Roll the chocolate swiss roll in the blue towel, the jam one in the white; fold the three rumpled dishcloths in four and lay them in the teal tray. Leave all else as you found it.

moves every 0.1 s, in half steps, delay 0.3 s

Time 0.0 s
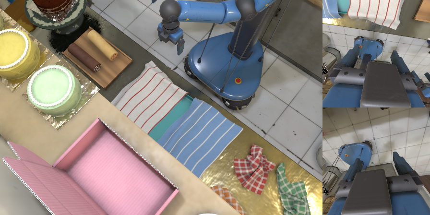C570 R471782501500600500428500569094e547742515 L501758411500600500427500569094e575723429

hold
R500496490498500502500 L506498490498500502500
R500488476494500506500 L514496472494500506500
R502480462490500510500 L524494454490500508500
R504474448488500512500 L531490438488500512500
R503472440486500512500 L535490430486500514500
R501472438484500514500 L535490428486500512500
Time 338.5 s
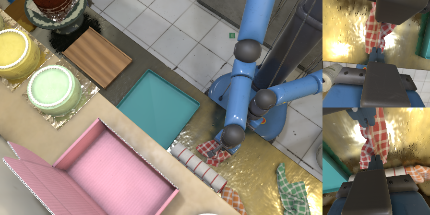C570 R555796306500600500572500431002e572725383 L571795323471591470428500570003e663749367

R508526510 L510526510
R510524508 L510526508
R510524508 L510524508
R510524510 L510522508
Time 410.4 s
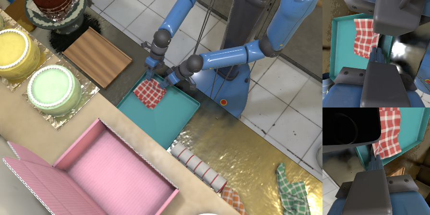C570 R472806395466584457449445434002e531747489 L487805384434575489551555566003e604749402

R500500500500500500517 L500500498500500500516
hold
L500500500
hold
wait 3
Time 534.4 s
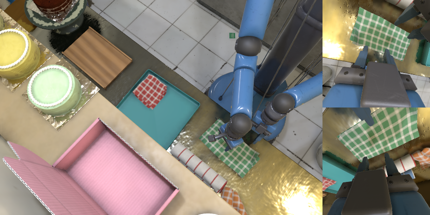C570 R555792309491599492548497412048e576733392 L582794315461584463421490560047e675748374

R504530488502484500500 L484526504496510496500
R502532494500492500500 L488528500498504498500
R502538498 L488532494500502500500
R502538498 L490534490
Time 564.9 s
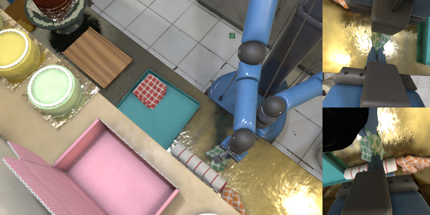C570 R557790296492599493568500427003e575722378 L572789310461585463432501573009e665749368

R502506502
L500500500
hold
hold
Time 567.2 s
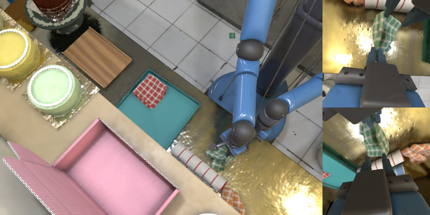C570 R554782301491599492548497412034e575727384 L576793309461584463432501573009e668748370

R492498532498536498500 L514508494
R494498528496534498500 L514508494
R496498526496534496500 L516508494
R498500524498534496500 L516506494
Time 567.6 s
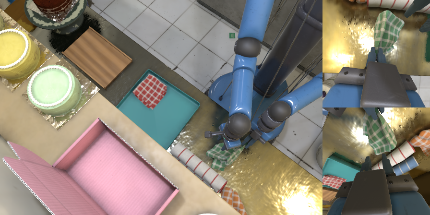C570 R552781307491599492523494403034e574731390 L579795307461584463432501573009e669748371

R500500520498532496500 L514506494
R502502518496532494500 L512506492
R504504518496532494500 L514508492502500498500
R504508520498530492500 L514508492
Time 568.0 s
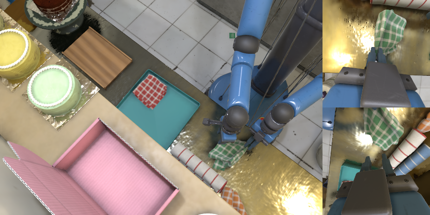C570 R551781313491599492496491400034e574735395 L582796306461584463432501573009e671748372

R504508520498530490500 L514506494504500496500
R504512520498532490500 L514506494504500496500
R506512518498532490500 L512506492504498496500
R508514516498530488500 L512508492504498496500
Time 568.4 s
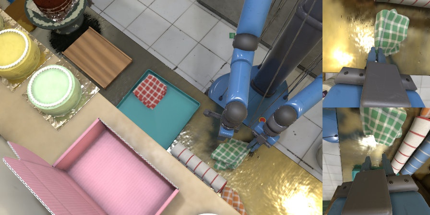C570 R551782317494599491472490405034e575737399 L585798304462585464432501573009e671748373

R508516516498530488500 L514506492504500496500
R508514516498528488500 L514506494506500496500
R508514514498524490500 L512506494506500496500
R508512510498520492500 L510506494504500496500
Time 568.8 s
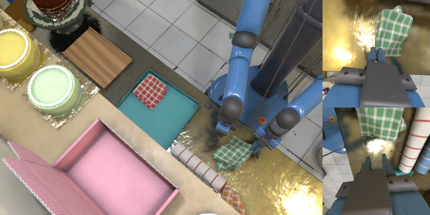C570 R553785321500599490449491414034e575739403 L588800303465587466431500573009e670748373

R506508506498514494500 L506504496
L502500498500500498500
hold
R500498500500500500500
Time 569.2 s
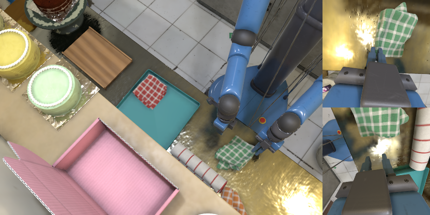C570 R554788324506599488433494426034e575741407 L590801301468590470431500573009e669748372

hold
R502500500
R510506498498500496500
R520512496494500492500
R530520492492502488500
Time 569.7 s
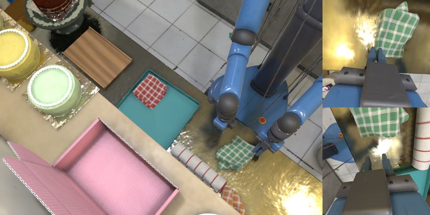C570 R555788325507599487431495428034e575741408 L591801301468590470431500573009e669748372

R536524488490502486500
R536528488490500486500
R534530488490500484500
R532530486490500484500
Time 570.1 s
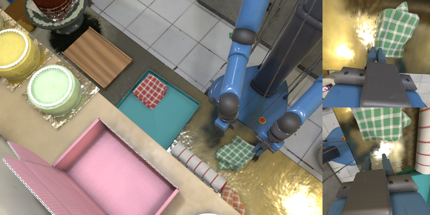C570 R559791324512598483431496428034e576742409 L591801301468590470431500573009e669748372

R528530486490500486500
R524532486492500488500
R518534486494500490500
R514532486
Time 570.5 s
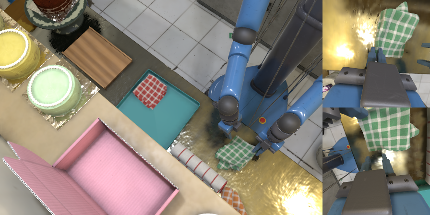C570 R566798321523594476430499429034e576743411 L591801301468590470431500573009e669748372

R510530490
R508524492
R506518496
R502510498
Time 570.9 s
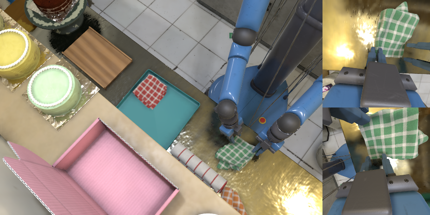C570 R571805317529591472430501429034e576742410 L591801301468590470431500573009e669748372

R500502500
hold
hold
hold
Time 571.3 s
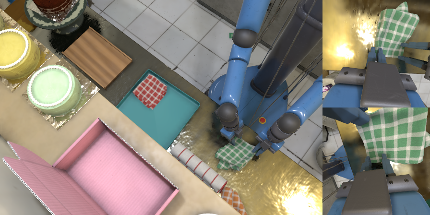C570 R572810316529591472430500428034e576742408 L591801301468590470431500573009e669748372

R502502500
R502504500
R502504498
R502504498
hold
R502504500
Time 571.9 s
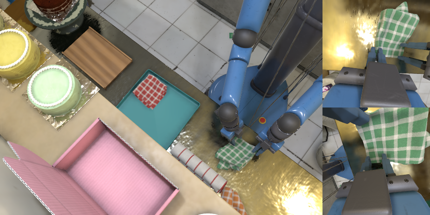C570 R572810316529591472430500429034e576742408 L591801301468590470431500573009e669748372

hold
R500504500500500500490
R500504500500500500490
R500504500500500500490
R502504500500500500490 L500500500
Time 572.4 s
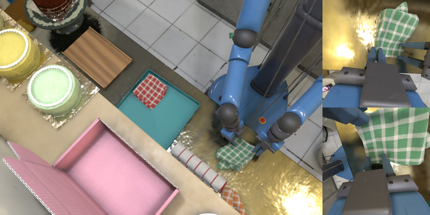C570 R572811316529591472430500429034e576741408 L591801301468590470431500573009e669748372

hold
hold
hold
R500506500
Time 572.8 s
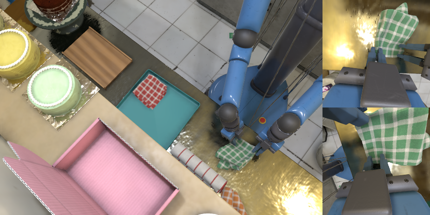C570 R572811316529591471430499429018e576741408 L591801301468590470431500573009e669748372

R500506500502500498491
R500506502502500498491
R502506502500500500495
hold
hold
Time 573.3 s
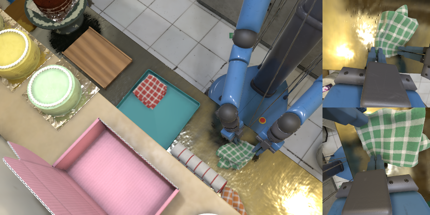C570 R572811315529591471430500429006e576741408 L591801301468590470431500573009e669748372

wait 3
R498494504 L498496502
R496482508 L496490504
R492470508 L492484508
R490464512 L488480512
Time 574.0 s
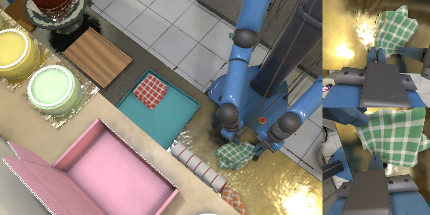C570 R572811315529591471430499429002e576741408 L591801301468590470431500573009e669748372

R486466516 L484480516
R482468518 L482482518
R478470520 L478482520
R474474524 L476482522
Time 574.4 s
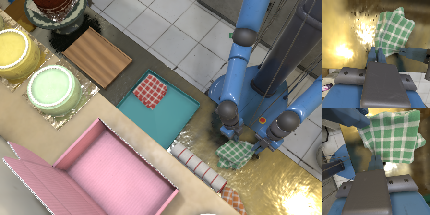C570 R571805317529591471430500429002e576742411 L589798303468590470431500573009e669748372

R472478526 L474484524
R472482526 L472486526
R472488528 L472492528
R470496528 L472498528
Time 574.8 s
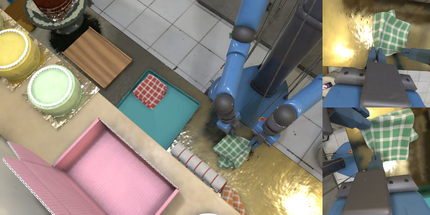C570 R566798322529591471430500429002e576744414 L584794307469590470431500573009e668748371

R470502528 L472504528
R472506528 L472510528
R472508528 L472514528
R472510528 L472518528
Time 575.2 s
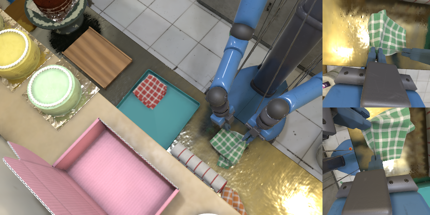C570 R560796328529591471430500429002e575745418 L578792313469590470431501573009e666749369

R472512530 L472518530
R474512530 L474518528
R474512528 L474520528
R476514526 L476520528
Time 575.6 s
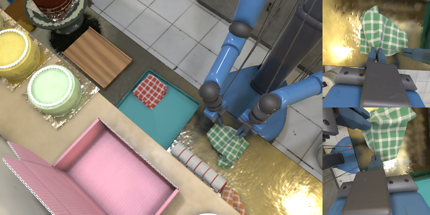C570 R553797334529591471430500429002e574745421 L572796319469590470431501573009e664749368

R478514524 L478518524
R480514522 L480518520
R486512516 L486516516
R492508512 L492510512
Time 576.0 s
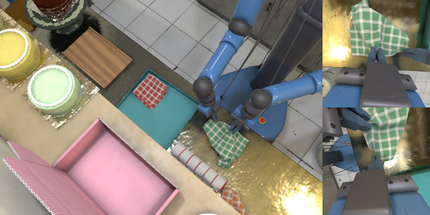C570 R548800341529591471430500429002e574746424 L566800326469590470431501573009e661749367

R496504506 L496504506
R498500502 L498500502
hold
hold
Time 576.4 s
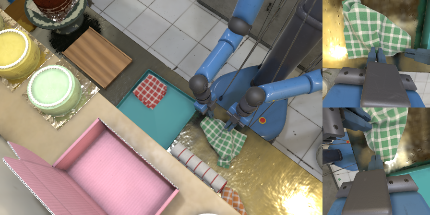C570 R544803344529591471430500429002e574746426 L563803329469590470431500573009e659748366

L500500500500500500525
hold
hold
hold
hold
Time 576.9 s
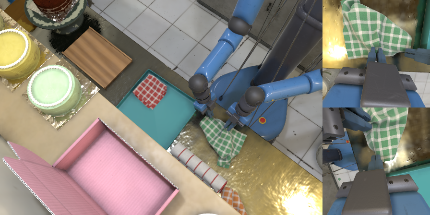C570 R544803345529591471430500429002e574746426 L563804329468590470431500573012e659748366

hold
hold
hold
L506484500502500498500
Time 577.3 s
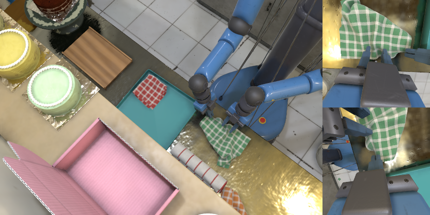C570 R544803345529591471430500429002e574746426 L563804329468590470431500573034e659748366

L514470500502502496500
L518460500502504492500
L522456500502506490500
L520466496502510488500
L518482490502518488500
